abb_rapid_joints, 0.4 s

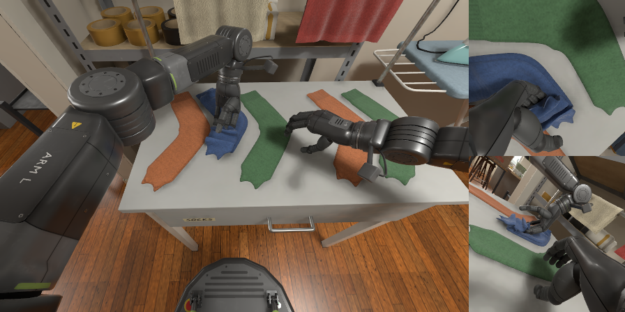R joints 132 68 -141 124 -117 3 -154, 471 -173 865, 30 35 -89, 58 68 46, 47, tips 15 16 125, 21 78 125, 4 78 125, -12 78 122, -28 80 110. L joints 100 -3 -94 38 101 -109 20, 509 30 859, -80 32 -51, -47 19 86, 54, tips 15 -5 124, 21 -77 125, 4 -69 123, -12 -76 122, -29 -85 110. Torso joints 182. Base. Head 0 46. Camera 148 -2 1253, 57 0 -82, 0 -100 0
T_ROB_R: MoveAbsJ [131.9,68.3,-141.1,124.2,-116.9,3.1,-154.3], vmax, fine, tool0;
T_ROB_R: g_MoveTo 47.4;
T_ROB_R: Set_thumb [14.7,15.8,124.5];
T_ROB_R: Set_index [20.9,78.1,124.9];
T_ROB_R: Set_middle [3.6,78.3,125.3];
T_ROB_R: Set_ring [-12.3,78.4,121.5];
T_ROB_R: Set_little [-28.1,80.1,109.7];
T_ROB_L: MoveAbsJ [100.0,-3.1,-93.9,38.1,101.1,-109.4,20.3], vmax, fine, tool0;
T_ROB_L: g_MoveTo 53.5;
T_ROB_L: Set_thumb [15.0,-4.5,124.2];
T_ROB_L: Set_index [20.9,-76.9,125.5];
T_ROB_L: Set_middle [4.2,-69.2,123.3];
T_ROB_L: Set_ring [-12.1,-76.4,121.9];
T_ROB_L: Set_little [-29.1,-85.2,110.5];
Set_torso [182.0];
Set_base [0.0,0.0,0.0];
Set_head [-0.1,45.7];

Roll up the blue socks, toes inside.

T_ROB_R: MoveAbsJ [132.9,67.7,-142.0,123.9,-116.3,2.6,-154.3], vmax, fine, tool0;
T_ROB_R: Set_thumb [14.6,15.5,124.3];
T_ROB_R: Set_index [20.8,78.9,125.4];
T_ROB_R: Set_middle [3.6,78.4,125.3];
T_ROB_R: Set_ring [-12.2,77.9,121.5];
T_ROB_R: Set_little [-28.0,80.2,109.7];
T_ROB_L: MoveAbsJ [99.8,-3.7,-94.1,36.7,101.0,-109.4,19.4], vmax, fine, tool0;
T_ROB_L: g_MoveTo 83.0;
T_ROB_L: Set_thumb [14.8,-8.0,124.3];
T_ROB_L: Set_index [20.3,-99.7,122.4];
T_ROB_L: Set_middle [4.2,-107.9,120.7];
T_ROB_L: Set_ring [-11.8,-99.8,118.5];
T_ROB_L: Set_little [-27.2,-88.3,109.4];
Set_torso [180.3];
